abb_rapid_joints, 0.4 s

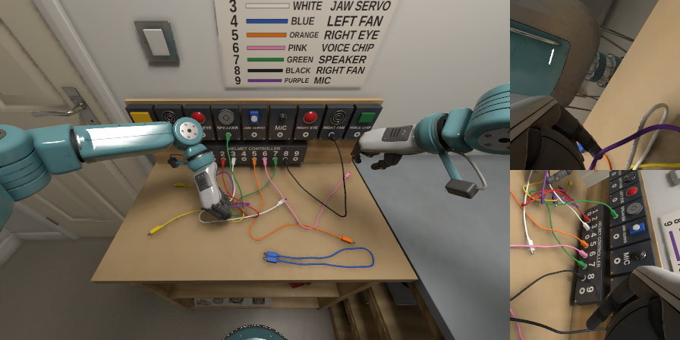R joints 125 75 -107 129 75 -53 -2, 491 -272 196, 34 -25 -91, 57 82 -1, 11, tips 15 28 124, 15 65 126, 6 44 75. L joints 98 31 -103 87 134 -75 -134, 444 77 64, 8 -42 -90, 98 19 0, 11, tips 14 -29 124, 15 -65 125, 6 -43 74. Torso joints 239. Base. Head 0 46. Camera 177 0 494, 70 0 -72, 0 -100 0
T_ROB_R: MoveAbsJ [124.9,74.6,-107.4,129.0,75.1,-53.3,-2.4], vmax, fine, tool0;
T_ROB_R: g_MoveTo 11.4;
T_ROB_R: Set_thumb [15.4,28.0,124.1];
T_ROB_R: Set_index [15.2,65.1,125.6];
T_ROB_R: Set_middle [6.2,43.7,74.6];
T_ROB_L: MoveAbsJ [98.3,31.1,-103.3,86.8,133.9,-74.8,-133.8], vmax, fine, tool0;
T_ROB_L: g_MoveTo 10.6;
T_ROB_L: Set_thumb [14.5,-28.6,123.9];
T_ROB_L: Set_index [15.2,-65.4,125.4];
T_ROB_L: Set_middle [6.5,-43.0,74.3];
Set_torso [238.7];
Set_base [0.0,0.0,0.0];
Set_head [0.0,45.9];

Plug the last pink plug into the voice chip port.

T_ROB_R: g_MoveTo 11.0;
T_ROB_R: Set_thumb [15.9,28.2,124.5];
T_ROB_R: Set_index [15.0,64.9,125.6];
T_ROB_R: Set_middle [6.1,43.3,74.8];
T_ROB_L: MoveAbsJ [98.3,31.1,-103.3,86.9,133.9,-74.8,-133.7], vmax, fine, tool0;
T_ROB_L: g_MoveTo 5.5;
T_ROB_L: Set_thumb [14.5,-32.6,123.9];
T_ROB_L: Set_index [15.2,-60.4,125.4];
T_ROB_L: Set_middle [6.4,-42.6,73.8];
Set_head [0.1,45.9];
